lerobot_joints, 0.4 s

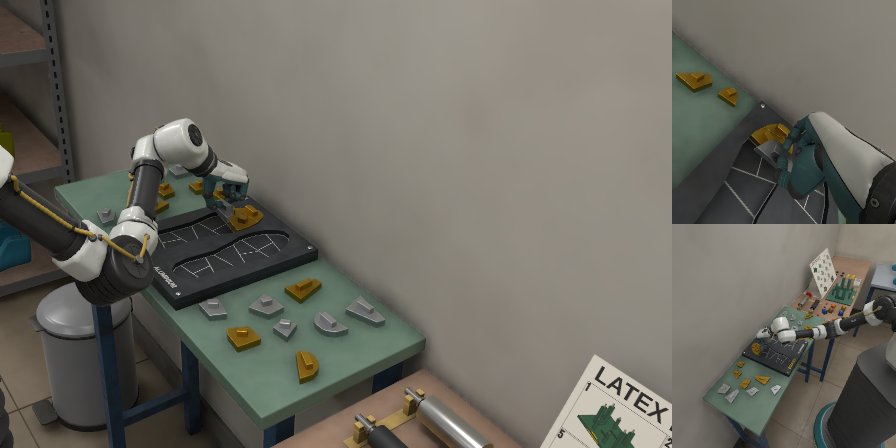R joints 14 35 97 7 -81 47, 485 -500 67, 5 -4 -100, 70 -72 6, 3, tips 18 33 107, 18 57 108, 6 45 63, -10 43 56, -22 42 51. Torso joints 458. Base. Camera -869 -707 829, 87 -2 -50, 2 -100 7
{"j1.pos": 13.6, "j2.pos": 35.3, "j3.pos": 96.5, "j4.pos": 6.5, "j5.pos": -81.1, "j6.pos": 47.1, "grip.pos": 3, "thumb_x.pos": 17.8, "thumb_y.pos": 33.3, "thumb_z.pos": 106.6, "index_x.pos": 18.4, "index_y.pos": 56.9, "index_z.pos": 108.2, "middle_x.pos": 6.5, "middle_y.pos": 45.1, "middle_z.pos": 62.6, "ring_x.pos": -10.0, "ring_y.pos": 43.1, "ring_z.pos": 55.9, "little_x.pos": -21.7, "little_y.pos": 41.6, "little_z.pos": 51.2, "t1.pos": 457.9, "forward.pos": 0.0, "left.pos": 0.0, "turn_left.pos": 0.0}

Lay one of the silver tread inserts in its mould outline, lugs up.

{"j1.pos": 6.3, "j2.pos": 51.4, "j3.pos": 90.2, "j4.pos": 19.5, "j5.pos": -71.2, "j6.pos": 54.8, "grip.pos": 0, "thumb_x.pos": 17.8, "thumb_y.pos": 38.2, "thumb_z.pos": 103.6, "index_x.pos": 19.6, "index_y.pos": 50.5, "index_z.pos": 104.5, "middle_x.pos": 6.5, "middle_y.pos": 45.2, "middle_z.pos": 62.5, "ring_x.pos": -10.2, "ring_y.pos": 43.5, "ring_z.pos": 55.7, "little_x.pos": -21.2, "little_y.pos": 41.3, "little_z.pos": 51.8, "t1.pos": 458.0, "forward.pos": -0.1, "left.pos": -0.1, "turn_left.pos": 0.0}
